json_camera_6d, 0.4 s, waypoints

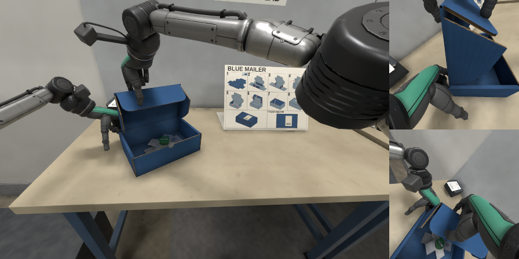R -179 -101 459, -7 80 60, -57 -52 63, 35, tips 15 11 125, 15 79 125, 7 43 75, -10 41 66, -21 39 60. L -252 36 533, 26 93 26, -54 37 -76, 72, tips 15 12 123, 15 -106 124, 6 -44 74, -10 -40 66, -22 -39 60. Base. Camera 378, 5 -84 -53
{"right": {"position": [-0.179, -0.101, 0.459], "rotation": [-0.815, 0.296, -0.497, -0.574, -0.522, 0.630], "gripper": 0.035, "thumb": [0.015, 0.011, 0.125], "index": [0.015, 0.079, 0.125], "middle": [0.007, 0.043, 0.075], "ring": [-0.010, 0.041, 0.066], "little": [-0.021, 0.039, 0.060]}, "left": {"position": [-0.252, 0.036, 0.533], "rotation": [0.797, -0.058, -0.601, -0.542, 0.367, -0.755], "gripper": 0.072, "thumb": [0.015, 0.012, 0.123], "index": [0.015, -0.106, 0.124], "middle": [0.006, -0.044, 0.074], "ring": [-0.010, -0.040, 0.066], "little": [-0.022, -0.039, 0.060]}, "base": [0.000, 0.000, 0.000]}

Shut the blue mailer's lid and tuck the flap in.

{"right": {"position": [-0.173, -0.094, 0.454], "rotation": [-0.816, 0.293, -0.498, -0.568, -0.564, 0.600], "gripper": 0.002, "thumb": [0.017, 0.039, 0.119], "index": [0.018, 0.050, 0.118], "middle": [0.007, 0.043, 0.072], "ring": [-0.010, 0.041, 0.063], "little": [-0.021, 0.039, 0.056]}, "left": {"position": [-0.252, 0.036, 0.533], "rotation": [0.797, -0.058, -0.601, -0.542, 0.367, -0.756], "gripper": 0.072, "thumb": [0.015, 0.013, 0.123], "index": [0.015, -0.106, 0.124], "middle": [0.006, -0.044, 0.074], "ring": [-0.010, -0.040, 0.066], "little": [-0.021, -0.039, 0.060]}, "base": [0.000, 0.000, 0.000]}
